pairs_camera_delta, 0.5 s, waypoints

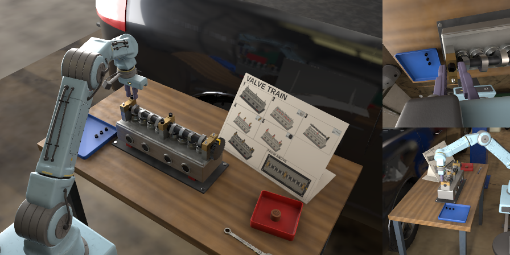R -233 -127 1456, 1 76 64, 86 32 -40, 21. Base. Camera 1030, 0 -77 -64

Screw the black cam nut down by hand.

position x=+0 y=+7 z=-8 rotation rx=-0.9 ry=-48.2 rz=-40.8 | base forward=+0 left=+0 turn_left=+0.0
